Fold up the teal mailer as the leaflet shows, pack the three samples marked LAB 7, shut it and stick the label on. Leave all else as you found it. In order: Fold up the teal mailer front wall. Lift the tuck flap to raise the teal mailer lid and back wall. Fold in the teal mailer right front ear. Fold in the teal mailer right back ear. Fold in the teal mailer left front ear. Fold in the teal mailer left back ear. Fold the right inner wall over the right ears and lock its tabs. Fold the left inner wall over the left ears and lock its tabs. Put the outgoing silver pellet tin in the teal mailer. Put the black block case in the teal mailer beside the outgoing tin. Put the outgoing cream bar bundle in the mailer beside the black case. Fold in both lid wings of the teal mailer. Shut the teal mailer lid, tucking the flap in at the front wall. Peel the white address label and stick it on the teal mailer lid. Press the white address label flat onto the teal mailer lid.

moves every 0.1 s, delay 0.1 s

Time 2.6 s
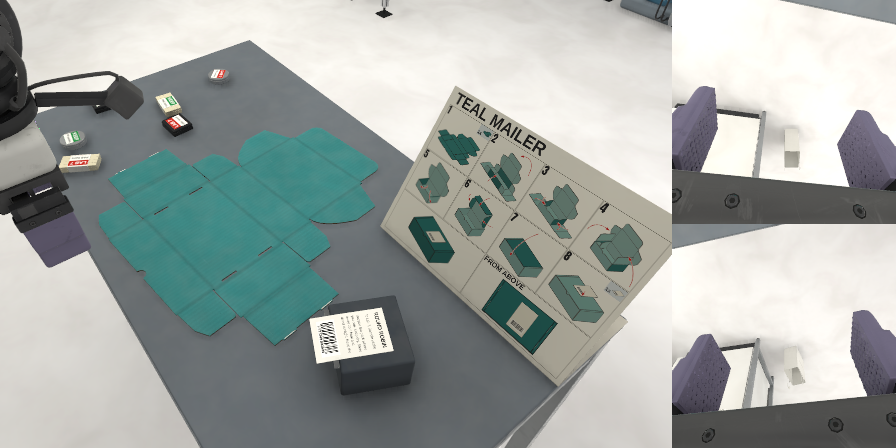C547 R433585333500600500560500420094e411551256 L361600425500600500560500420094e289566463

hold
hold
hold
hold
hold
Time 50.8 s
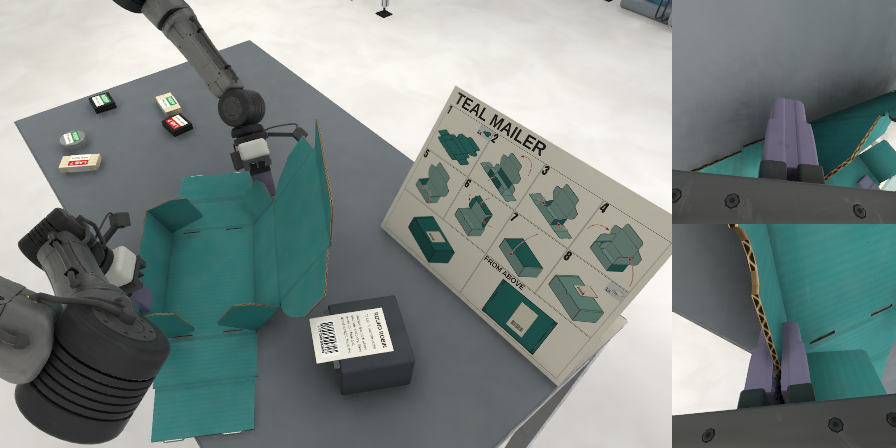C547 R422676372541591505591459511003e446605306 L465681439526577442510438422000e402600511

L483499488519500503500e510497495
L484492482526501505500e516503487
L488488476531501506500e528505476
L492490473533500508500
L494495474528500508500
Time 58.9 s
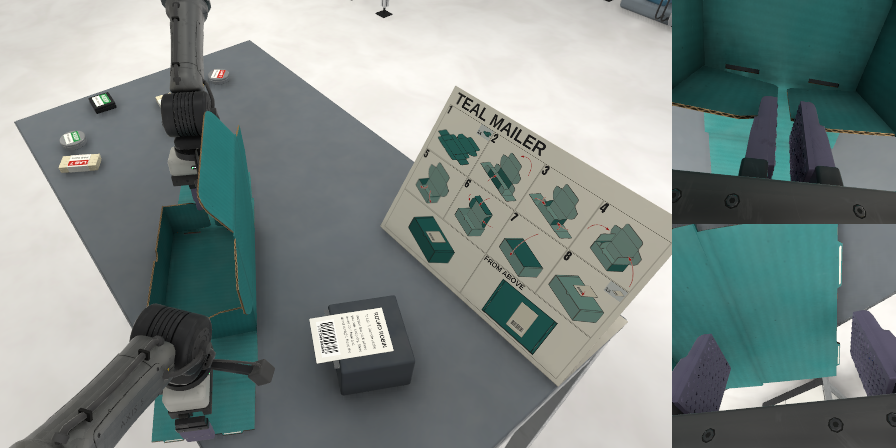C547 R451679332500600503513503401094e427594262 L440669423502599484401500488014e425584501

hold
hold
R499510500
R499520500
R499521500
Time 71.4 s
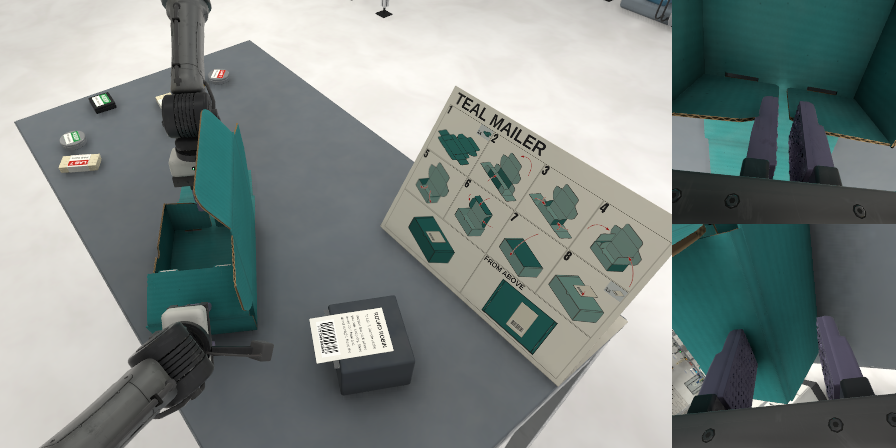C547 R448667357492570571508571430048e423594259 L440669423502599484401500488013e425585501

R496500521494499499500
R496500518490499499500
R497502512484500498500
R498505506481500498500
R499504502487500498500
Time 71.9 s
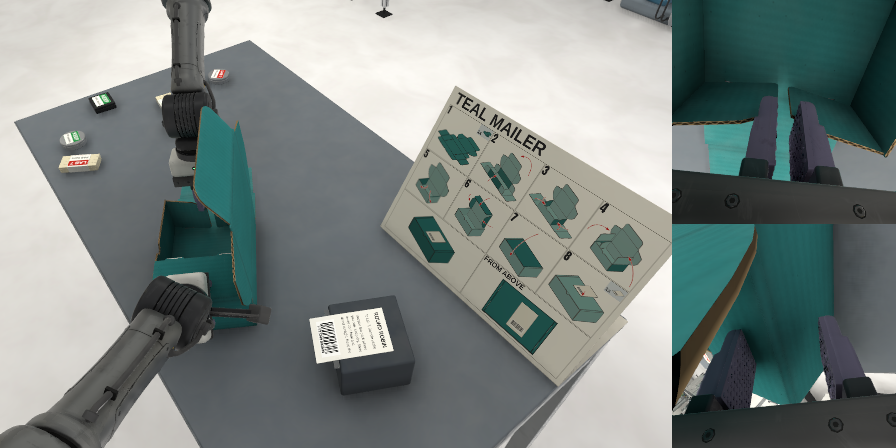C547 R447667366493581558510558419050e430594267 L440669423502599484401500488014e425584500

hold
hold
R497507501488500499497
R494512501478500498489
R493517501473500497500
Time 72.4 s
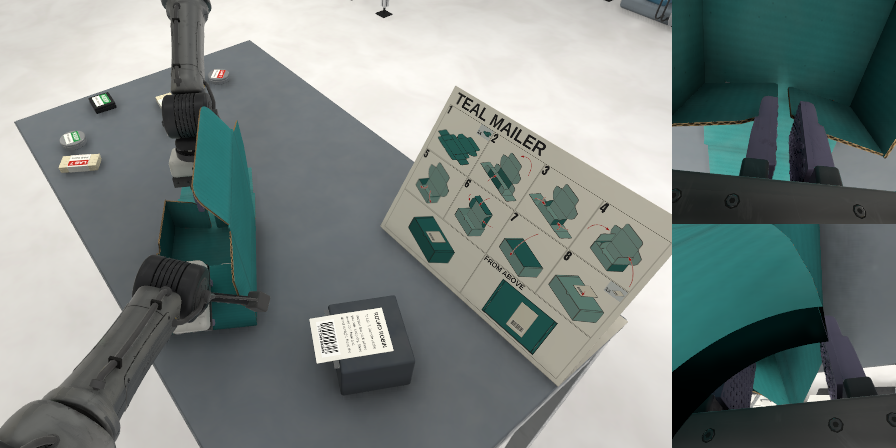C547 R447668366495590543511543411050e434595271 L440669422502599484401500488014e425584500

R493520498473500497477e519508535
R495520495475500497500e516508534
R494522489476500497460e512508530 L498505501
R495515486479500497468
R497510483481500498500
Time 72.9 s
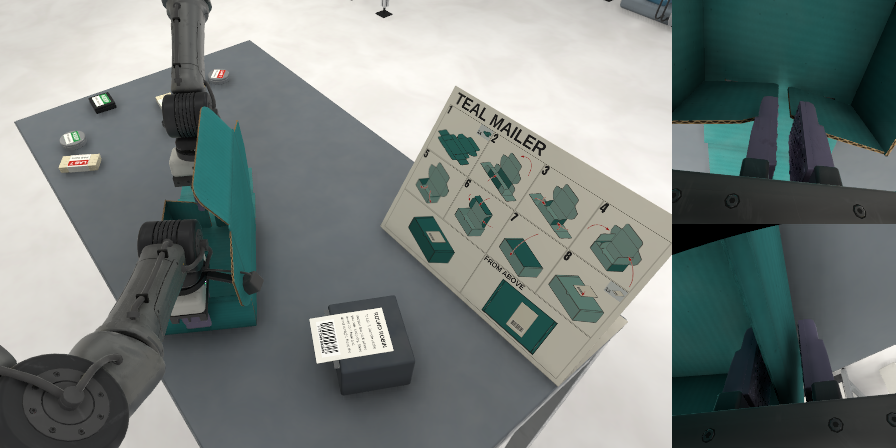C547 R444677366500600501512501401019e443599288 L440669423502599484401500488013e425585500

R498504485485500498500
R498503489487499499500
R498503492487499499500
R499502492487499499500
R499502493490499499500
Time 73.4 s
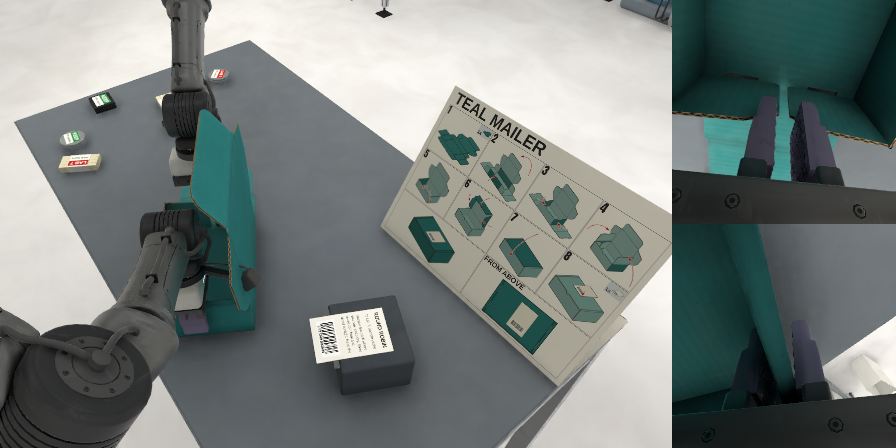C547 R444678363503598481511481402017e445600295 L440669423502599484401500488015e425585500

hold
hold
R498505494495499500497
R498508494
R498512494
R498516494
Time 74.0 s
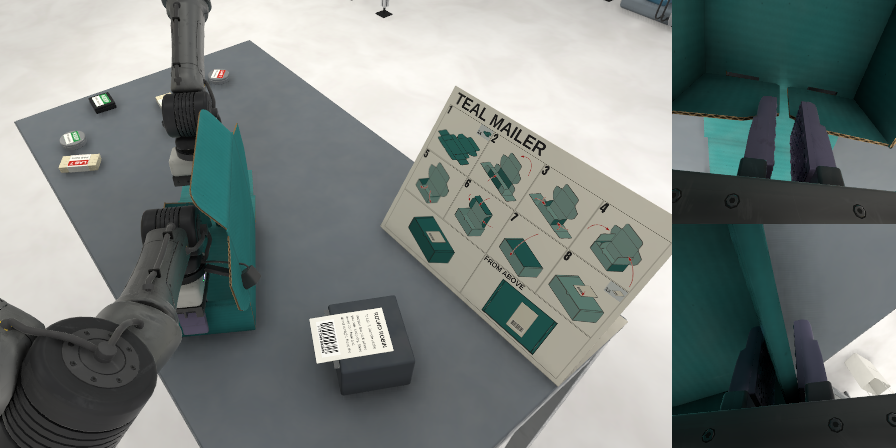C547 R444678362503598478511478403018e446600297 L440669423502599484401500488015e425584501

R498520494
R498518495497498500497
R498518495
R498519495
R498517495498499500507
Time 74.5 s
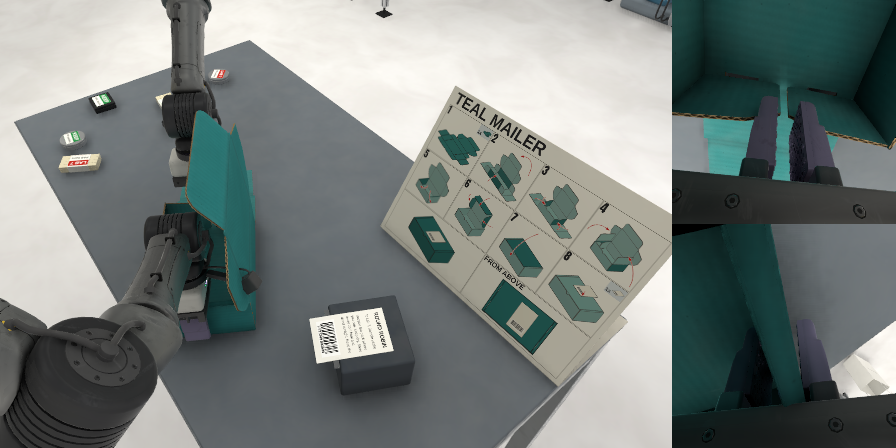C547 R444681362503597476510476403022e445602299 L440669423502599484401500488014e425585500

R498516495498499500510
R498511495500499501507e499501500
R498506496503499501497
R498504497507499501500
R498502497512499501500
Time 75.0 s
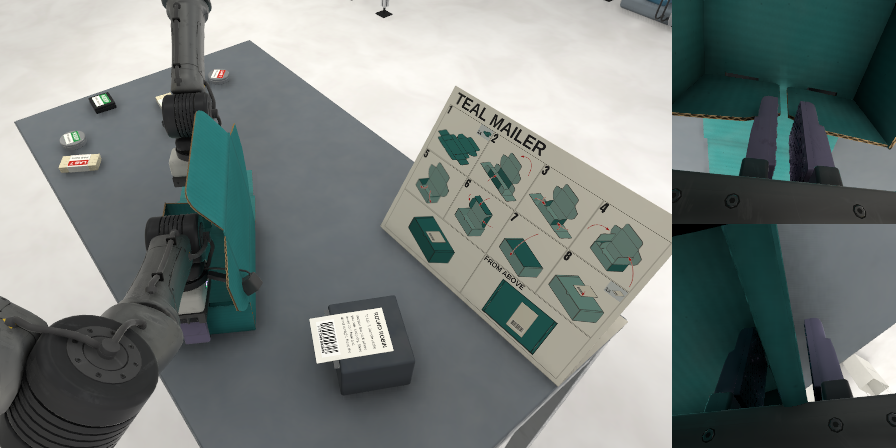C547 R444682362503597478511478403032e445602298 L440669423502599484401500488014e425585500

R498500497515499501500
R498501498515499502497
R499501500510500501500
R499501501505500500497
hold
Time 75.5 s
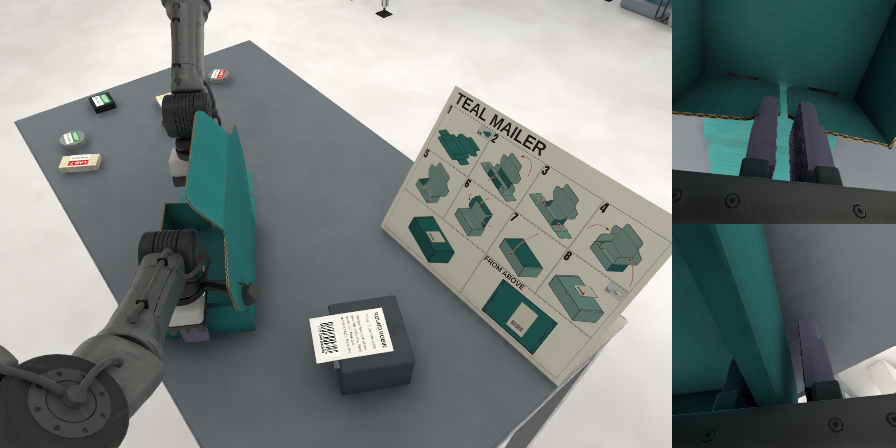C547 R444681363500600499512499401024e442601289 L440669423502599484401500488014e425584501

R499501499500500500497
R500501499500500500500
R500501499500500500481 L498504502501498501540
L497498510501491501540
L497492518501482502540
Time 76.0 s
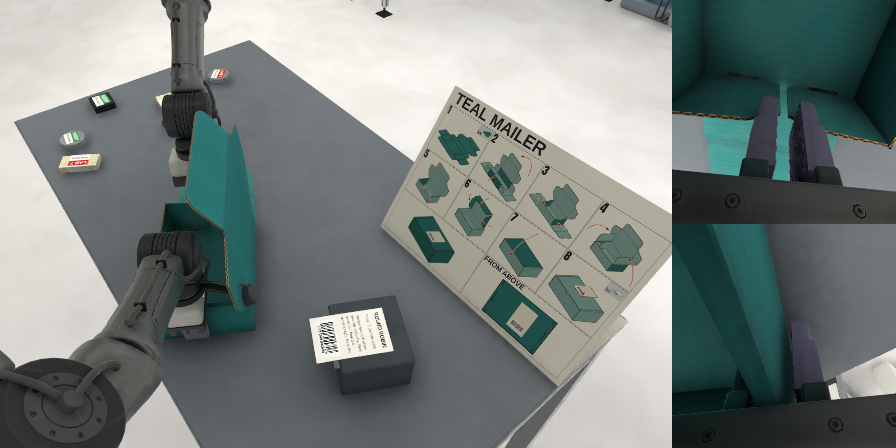C547 R444681363500600500512500401009e441601288 L440669424502599485401500485014e424584502

L497493522501473503540
L497497524502467504540
L497501523502464504540e482502515
L498503521502464503540e484502513
L498503520502465503540
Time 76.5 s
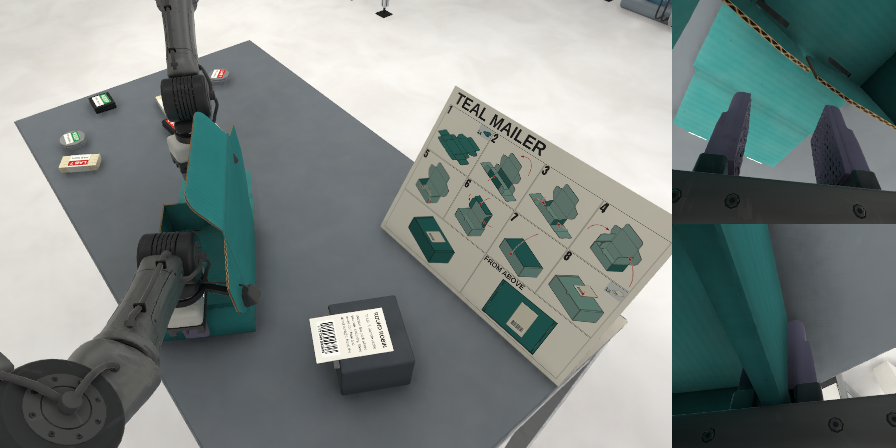C547 R443681362500600500512500401009e441601288 L438667434503599489420496441053e416584509

L497503520502465504532
L497504520502464504500
L498506520502464504500
L498510521501464503500
L497514521502466503500e487505506
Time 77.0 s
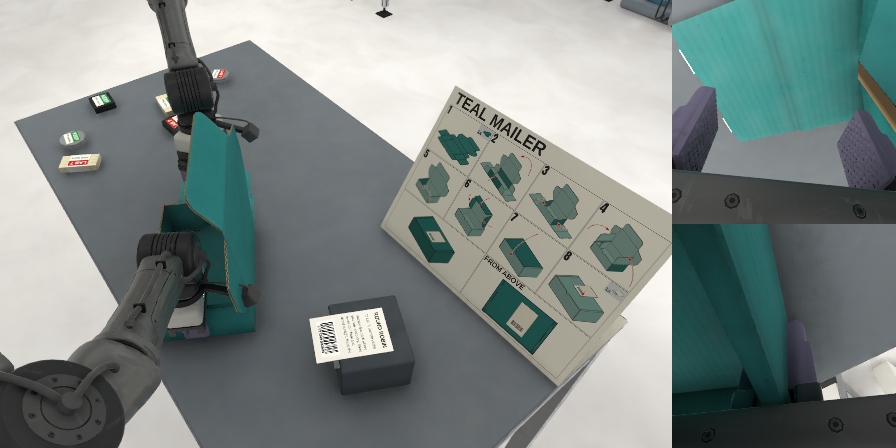C547 R443681362500600500512500401009e441601288 L437669445502600495473495404094e407587515

L497523516501475503500e493507501
L499528511501486501500
L499519505500494500500
L499507501500498500500
hold
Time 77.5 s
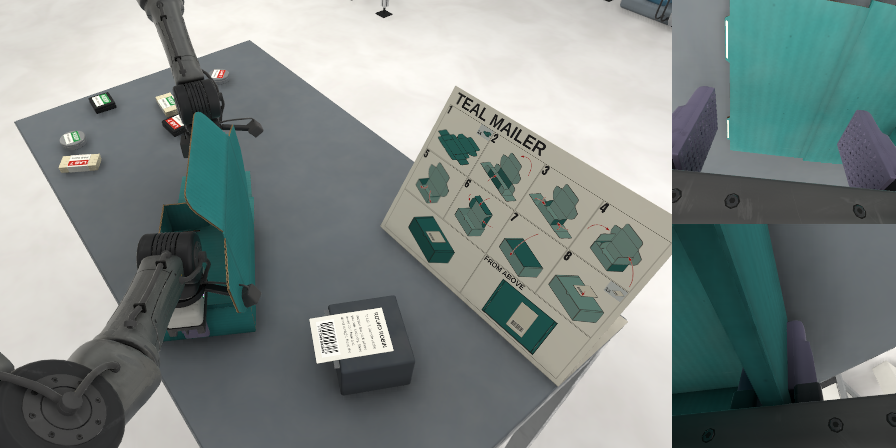C547 R443681362500600500512500401009e441601288 L436679452500600497512497401094e403591516

L500500500
L500501500
L499510500500501500500
L498519500
L498519501501501500500
L500514501501501500494
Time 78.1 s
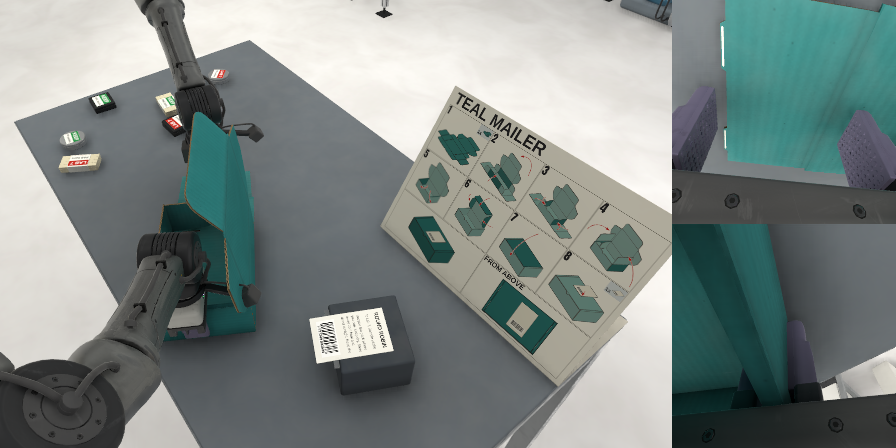C547 R444681362500600500512500401009e441601288 L436684452500600497512497401094e403593514

L500508501501500500500
L500509500502500500494
hold
L500509499
L500509499502500500494
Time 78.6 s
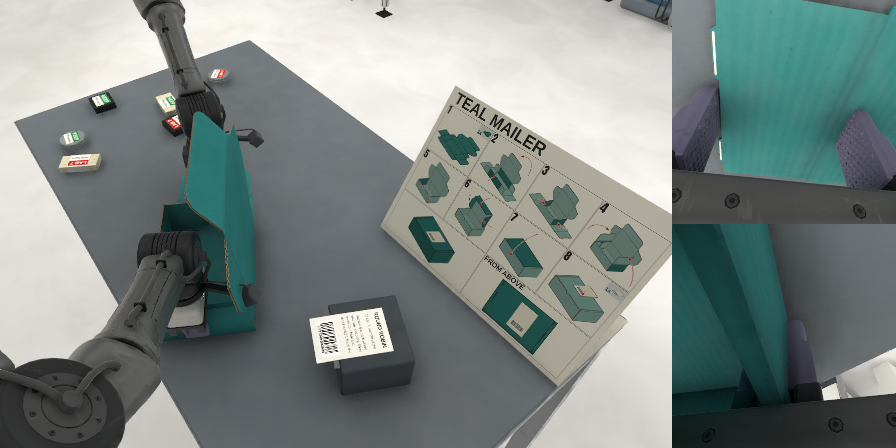C547 R444681363500600500512500401009e441601288 L436686452500600497511497401090e403595513

hold
L500509500502500500494
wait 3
L500508500502500500505
L500507500503500500500
hold
L500505500505500501500
L500502499512500501500
L500499498518500502500
L500498497521500503500
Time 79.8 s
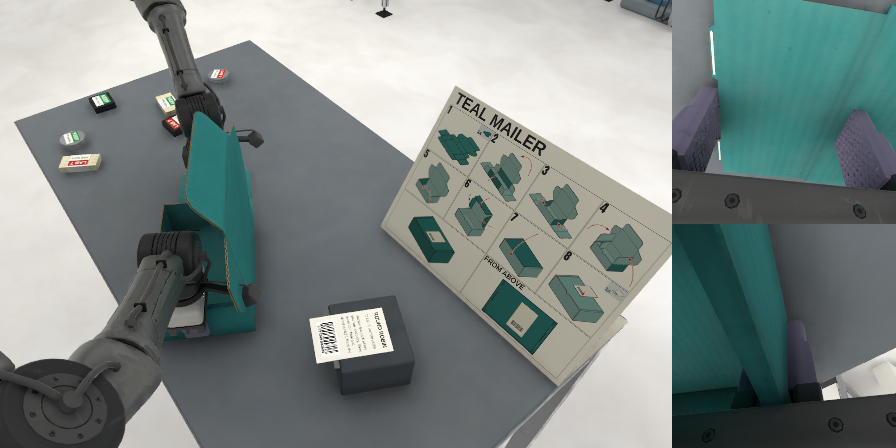C547 R444681363500600500512500401009e441601288 L436685452500600503511503401089e405595512

L500498496521500503500e526508475
L500499495521500503500e527508472
L500499494521500503505
L500500493521500503500
L500500492520500503505
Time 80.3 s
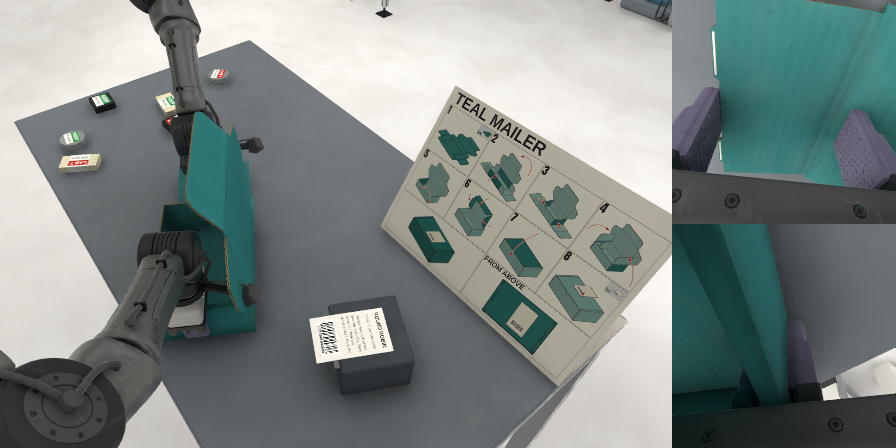C547 R444681363500600500512500401009e441601288 L436681451496593537510537408087e416598501

L500502492520500503500
L500503491518500502505
L500505493511500502505
L500508496503500500505
L499509500493500499505
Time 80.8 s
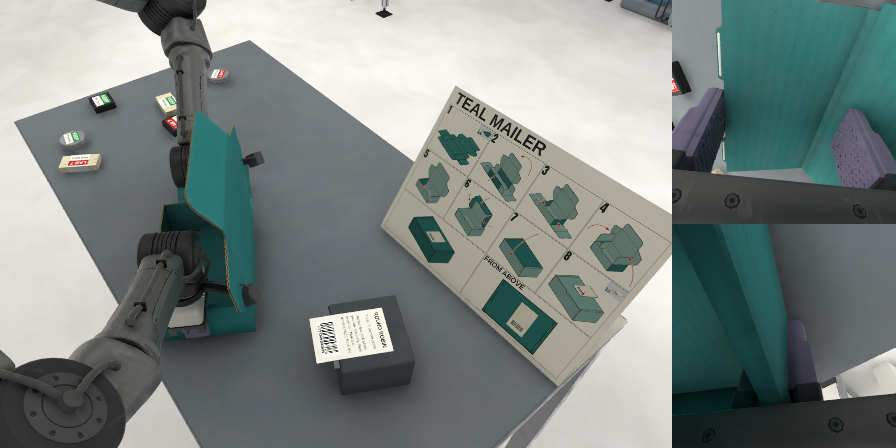C547 R444681363500600500512500401009e441601288 L436677448492576564509564424082e424602488

L499510503485500498512
L499510505481500498500e484490528
L499510506480500498500e482489529
L499510505481500498500
L499509504483500498500
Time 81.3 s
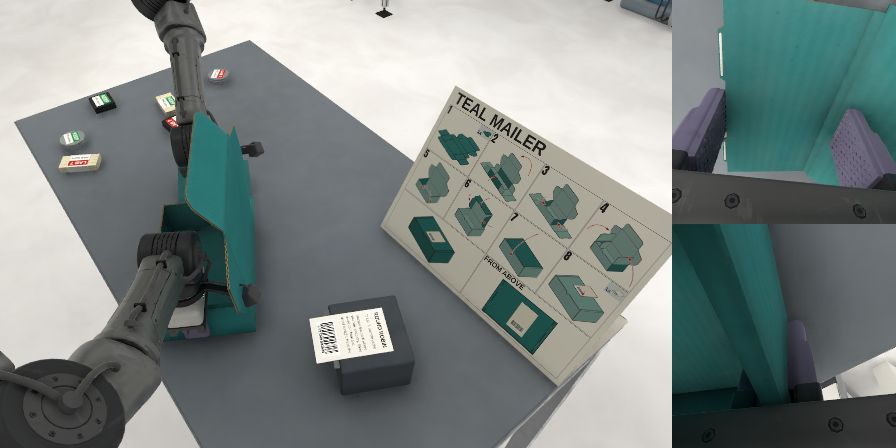C547 R444681362500600500511500401009e441601288 L436680451495590543510543410082e418598499

L499507500489500498500
hold
L499503497499500500500
hold
R499501501
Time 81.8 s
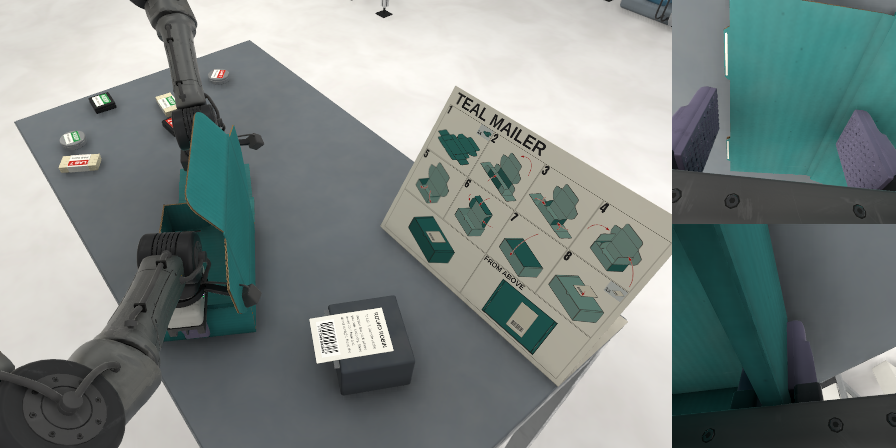C547 R444681362500600500511500401009e441601288 L436681453497596527511528404092e412596506

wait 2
L499500498488500499500
L500497498476500498500
L499493501471500497500
L500491500470500496500
L500492497468500496500e472483523
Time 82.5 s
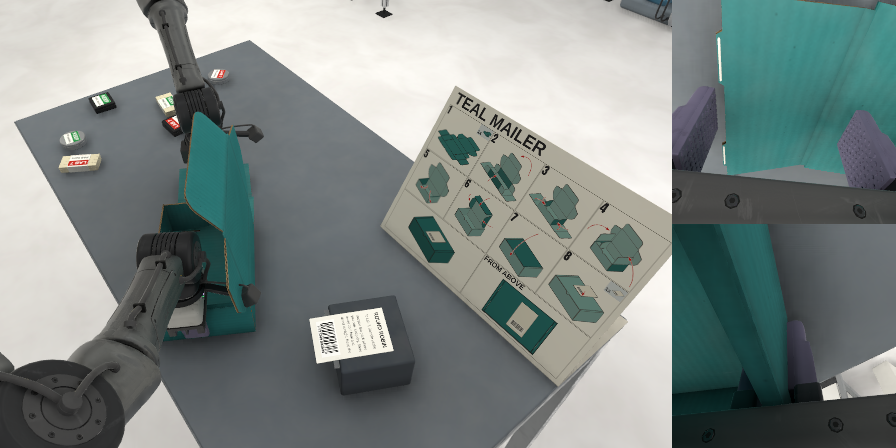C547 R443681363500600500512500401009e441601288 L436680452499600500511500401094e404593514

L501491495467500496476
L502490494471500496500
L502489494478500497460
L501489493486500498460
L501489495493499498460
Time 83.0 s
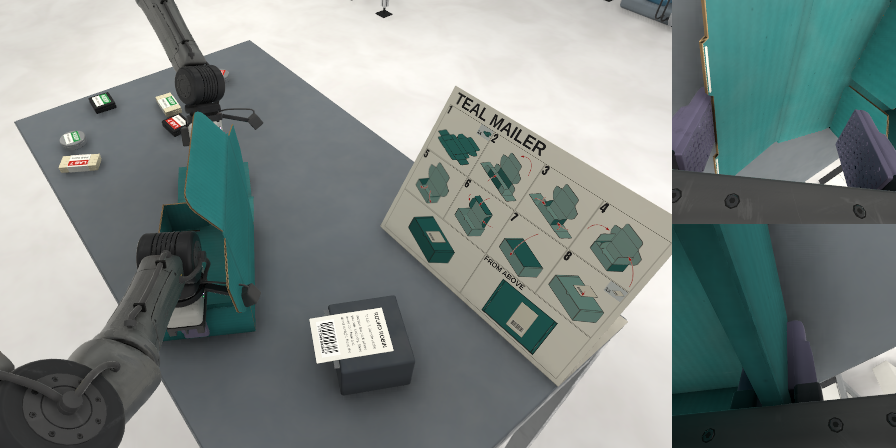C547 R443681362500600500512500401009e441601288 L436675450505587450509450414087e392586523

L501492498497496493460
L503495502500492488460
L502495503500490486461
L502495503500491487460
L501497502500494492460
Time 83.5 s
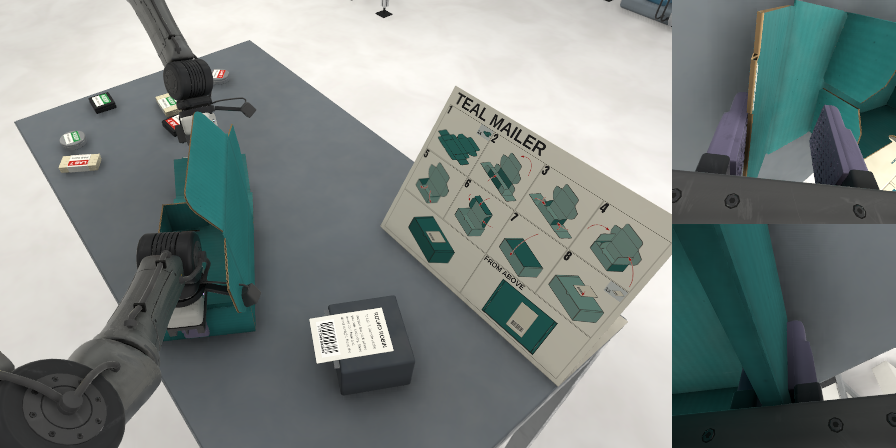C547 R443681362500600500512500401009e441601288 L438671449523581447509444418042e386586526

L501498501500498497467
L501499500500500499500
hold
hold
hold
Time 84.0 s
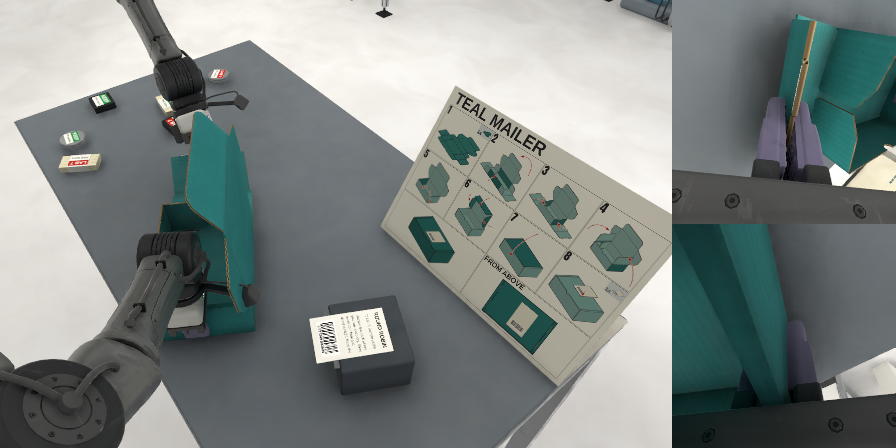C547 R443681362500600500512500401009e441601288 L438670450532579448509443418003e381587527

hold
L499495495504500500500
L498488491509500501500
L499483485514500502500
L501480481517501502500
